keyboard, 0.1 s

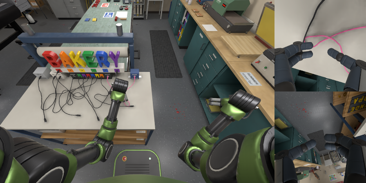R 485 585 318, -12 86 49, -98 -19 11, 18, tips 0 -18 130, 12 17 130, -12 17 130. L -103 675 419, 7 100 0, -36 2 93, 32, tips 0 25 129, 12 -24 130, -12 -24 131. Base. Head 0 55. Camera 740, 0 82 57, 100 0 0

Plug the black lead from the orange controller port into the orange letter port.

L> d9 f9 s8 e3
